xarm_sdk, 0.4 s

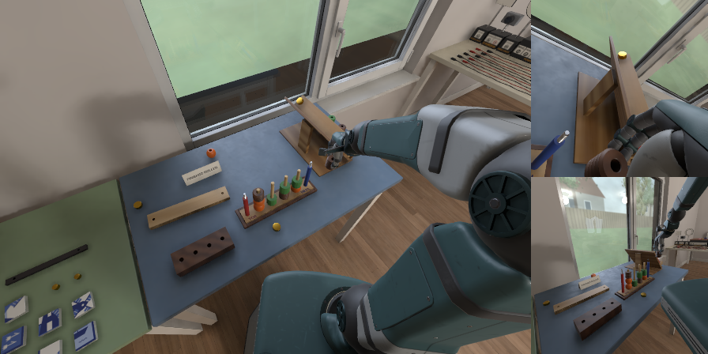R 498 28 989, 0 0 -100, 100 3 0, 31, tips 16 23 124, 24 70 125, 6 69 125. Base. Camera 12 183 1530, 58 8 -81, 13 -99 0
arm.set_servo_cartesian([497.6, 27.8, 988.7, 179.8, 0.1, 91.8])
arm.set_gripper_position(275)
arm.move_thumb(15.5, 23.1, 124.2)
arm.move_index(23.9, 69.7, 124.8)
arm.move_middle(6.1, 68.6, 124.9)
base.move(0.0, 0.0, 0.0)

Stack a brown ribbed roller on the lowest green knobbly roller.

arm.set_servo_cartesian([458.4, 126.3, 1008.7, 180.2, -0.3, 105.6])
arm.set_gripper_position(146)
arm.move_thumb(16.6, 41.3, 119.6)
arm.move_index(22.7, 60.5, 122.8)
arm.move_middle(5.5, 59.3, 122.0)
base.move(0.1, 0.0, 0.0)
